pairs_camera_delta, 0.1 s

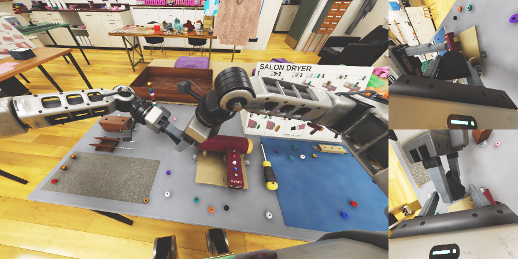R -26 25 393, -46 46 76, 38 -67 63, 72. L -36 33 406, 80 58 14, -29 17 94, 56. Base. Head -8 47. Camera 456, 0 -68 -73

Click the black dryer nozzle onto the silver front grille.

R: position x=-6 y=+6 z=+10 rotation rx=+0.1 ry=+0.0 rz=+0.0 | L: position x=+0 y=+0 z=+0 grip=-6 | base forward=+0 left=+0 turn_left=+0.0
